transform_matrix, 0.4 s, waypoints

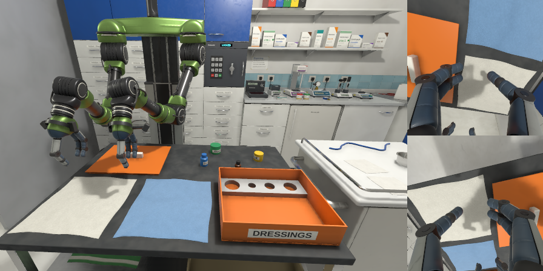R 659 -172 993, -2 0 -100, -99 15 2, 44, tips 0 -31 146, 12 30 147, -12 30 147. L 664 24 993, -1 0 -100, 100 8 -1, 44, tips 0 31 145, 12 -30 147, -12 -30 147. Base. Camera 1212 287 1318, -92 -1 -39, -1 100 1
right matrix: -0.146 -0.989 -0.019 0.659 -0.989 0.146 0.002 -0.172 0.001 0.019 -1.000 0.993; gripper: 0.044; thumb: 0.000 -0.031 0.146; index: 0.012 0.030 0.147; middle: -0.012 0.030 0.147
left matrix: -0.082 0.997 -0.012 0.664 0.997 0.082 0.002 0.024 0.003 -0.012 -1.000 0.993; gripper: 0.044; thumb: 0.000 0.031 0.145; index: 0.012 -0.030 0.147; middle: -0.012 -0.030 0.147
base: 0.000 0.000 0.000

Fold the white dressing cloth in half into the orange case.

right matrix: -0.146 -0.989 -0.018 0.657 -0.989 0.146 -0.002 -0.169 0.005 0.017 -1.000 0.995
left matrix: -0.082 0.997 -0.011 0.663 0.997 0.082 -0.003 0.027 -0.002 -0.011 -1.000 0.994
base: 0.007 -0.013 -0.020
